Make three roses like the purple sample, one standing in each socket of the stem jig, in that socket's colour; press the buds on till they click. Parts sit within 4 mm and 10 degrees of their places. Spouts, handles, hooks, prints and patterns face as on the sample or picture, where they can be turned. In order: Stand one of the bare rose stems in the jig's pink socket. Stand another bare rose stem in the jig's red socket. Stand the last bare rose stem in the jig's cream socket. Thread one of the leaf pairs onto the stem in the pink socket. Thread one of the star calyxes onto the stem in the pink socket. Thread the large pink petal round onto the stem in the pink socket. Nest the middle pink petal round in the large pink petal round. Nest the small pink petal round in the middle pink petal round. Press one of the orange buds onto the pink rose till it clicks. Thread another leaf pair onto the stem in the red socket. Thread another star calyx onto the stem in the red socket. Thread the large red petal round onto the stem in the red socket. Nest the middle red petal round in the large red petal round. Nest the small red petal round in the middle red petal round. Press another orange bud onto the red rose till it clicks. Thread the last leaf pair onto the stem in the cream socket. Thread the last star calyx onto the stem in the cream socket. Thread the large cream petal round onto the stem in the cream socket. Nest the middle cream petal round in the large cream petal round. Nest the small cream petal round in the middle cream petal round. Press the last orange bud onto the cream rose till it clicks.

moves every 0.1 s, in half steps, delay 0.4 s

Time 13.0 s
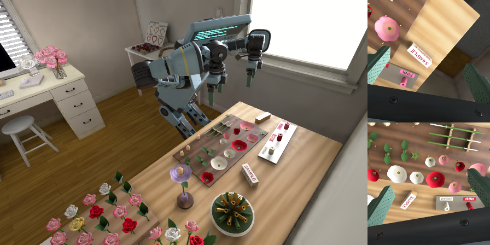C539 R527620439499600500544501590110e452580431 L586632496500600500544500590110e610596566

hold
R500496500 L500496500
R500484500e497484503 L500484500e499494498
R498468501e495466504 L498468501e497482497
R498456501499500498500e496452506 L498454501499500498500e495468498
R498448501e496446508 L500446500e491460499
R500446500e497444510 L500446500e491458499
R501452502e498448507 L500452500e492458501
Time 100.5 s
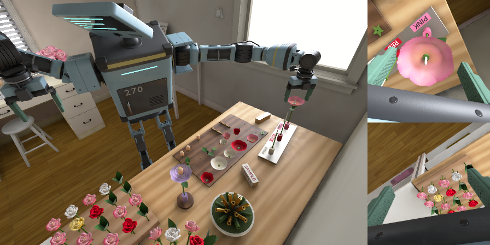C539 R367589384499600500593501537110e308542433 L634641459500600500600500499093e573591505

L406498462e498494530
L406510462
L406524462
L409538465
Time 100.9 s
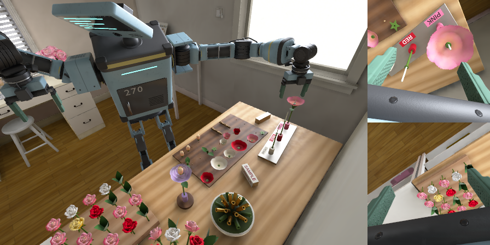C539 R367589384499600500593501537110e308542433 L620634453501600500600499499086e573590513

L416550466
L423562468
L432574471
L443582476
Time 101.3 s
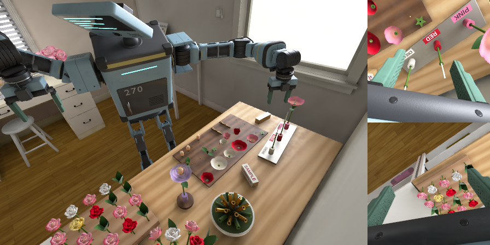C539 R367589384499600501593501537110e308542433 L600638445502600500600498499069e572590516

L458590483
L468594488e500518481
L478594493
L487588494
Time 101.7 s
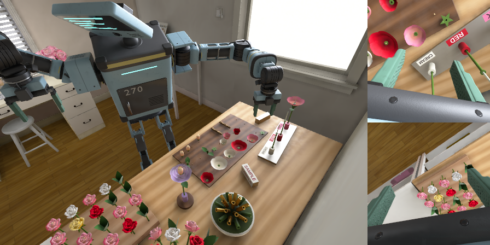C539 R367589384499600500593501537110e308542433 L584656438501600500600499499069e572594514

L493570498
L499546498
L500522500
hold
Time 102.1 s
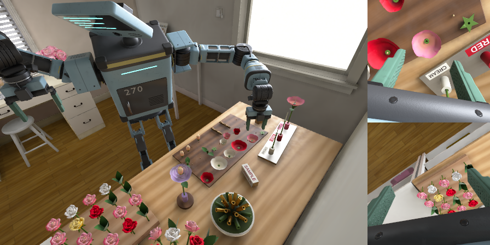C539 R367589384499600500593501537110e308542433 L580674436501600500600499499069e572599510

L500500500
hold
hold
hold
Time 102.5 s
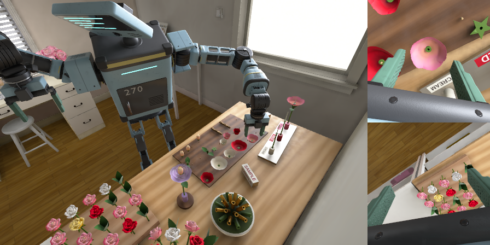C539 R367589384499600500593501537110e308542433 L580680436501600500600499499069e572601509

L500512500
L500524500501500502500
L500530500
L500526500
hold
L501504502
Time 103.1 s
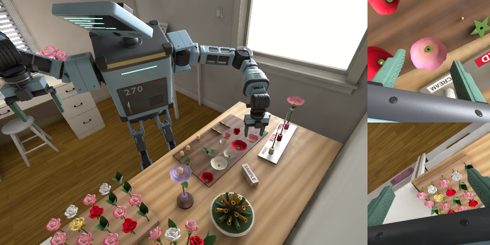C539 R367589384499600500593501537110e308542433 L580682436501600500600499499069e571602508

L501500502500500500497
L500500500500500500496
L500500500500500500497
hold
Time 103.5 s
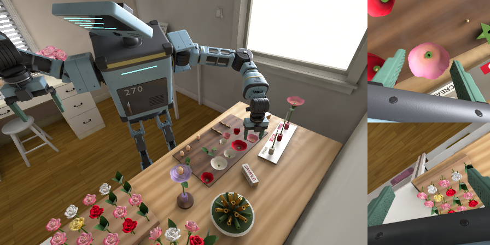C539 R367589384499600500593501537110e308542433 L580686436500600500600500499069e571603507

L500500500500500500497
hold
L500500500500500500497
hold
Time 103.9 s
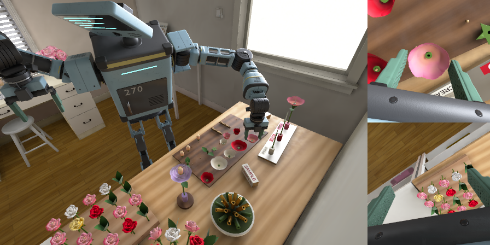C539 R367589384499600500593501537110e308542433 L580686436500600500600500499063e571603507

L500500500500500500497
hold
hold
hold
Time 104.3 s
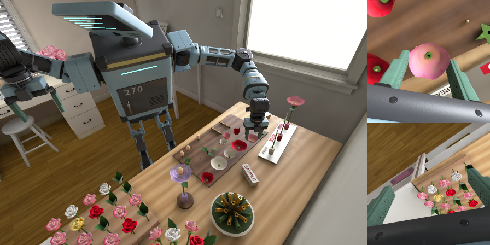C539 R367589384499600500593501537110e308542433 L580686436500600500600500499056e571603507

L500482500
L502460499
L504434501
L505416502
L512404504
L521400505
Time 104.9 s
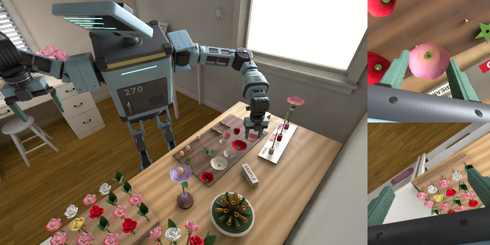C539 R367589384499600500593501537110e308542433 L580682436500600500600500499056e572602508

L531400510
L541406513
L551412518
L560418519
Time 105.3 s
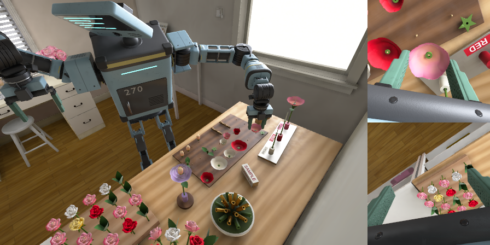C539 R367589384499600500593501537110e308542433 L583662437500600500600500499056e572596512

L569428522e501476502
L577438526e502480493
L585446529
L589458530
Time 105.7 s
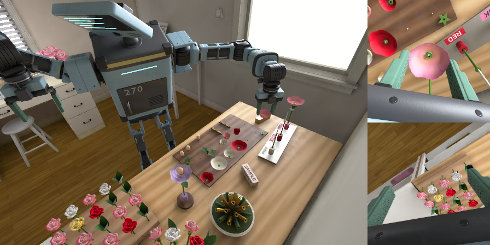C539 R367589384499600500593501537110e308542433 L593642441500600500600500499056e572592515

L596472530501500497500
L598486531
L594500530
L583516525
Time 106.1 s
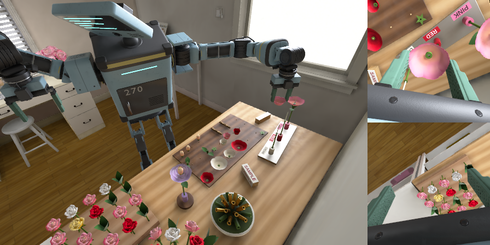C539 R367589384499600500593501537110e308542433 L614630448499600500600501499056e573589512

L557528518
L529532509
L511522502
hold
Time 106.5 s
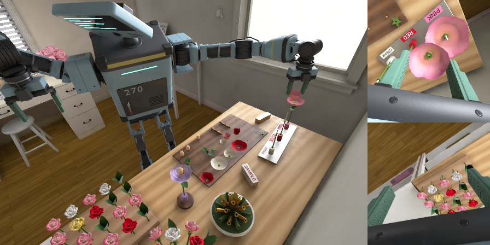C539 R367589384499600500593501537110e308542433 L631630454499600500600501499056e573588502

L500502500
hold
hold
L499502504
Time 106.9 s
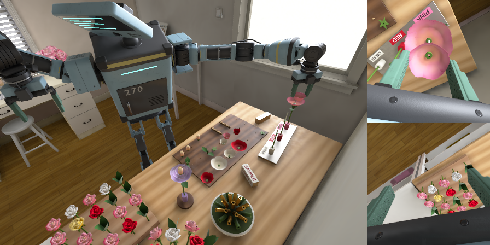C539 R367589384499600500593501537110e308542433 L634634455500600500600500499056e572589499

L498504507
L499504509
L498504507
L499506509
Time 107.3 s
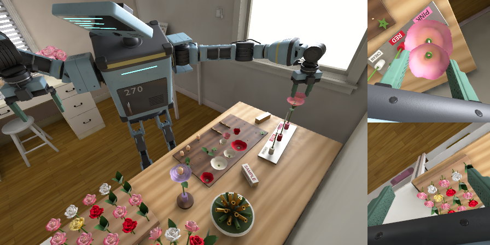C539 R367589384499600500593501537110e308542433 L634635455500600501600500499056e572589500

L499506509
L498508505
L498510501
L500510500
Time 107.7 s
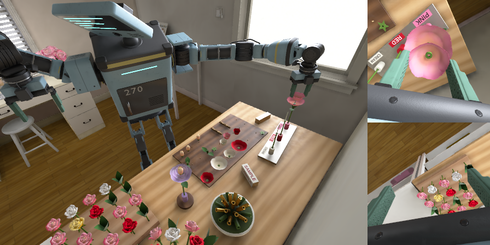C539 R367589384499600500593501537110e308542433 L634636457500600501600500499056e573589503

L500510500
L501510502
L501510502
L500510500
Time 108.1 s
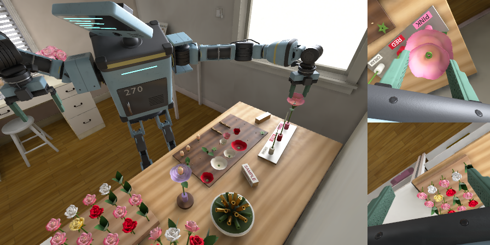C539 R367589384499600500593501537110e308542433 L634638458500600500600500499056e573590504

L499510498
L500510500
L500510500
L500506500
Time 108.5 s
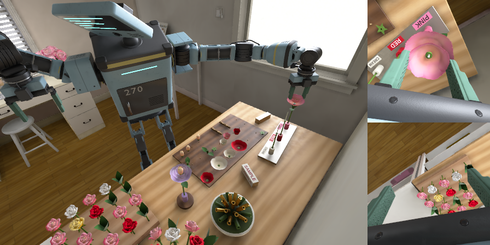C539 R367589384499600500593501537110e308542433 L634640458500600501600500499056e573591504

hold
hold
L500500500498500501510
hold
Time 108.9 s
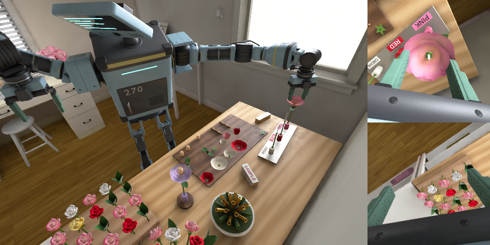C539 R367589384499600500593501537110e308542433 L634642458500600501600500499056e573592504

hold
hold
hold
hold
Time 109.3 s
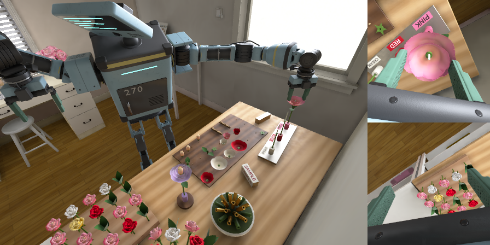C539 R367589384499600500593501537110e308542433 L634642458500600500600500499066e573592504

L500480500
L494460500
L466454495e501482532
L437460491e500484553
L412484487
L401510484500500500483
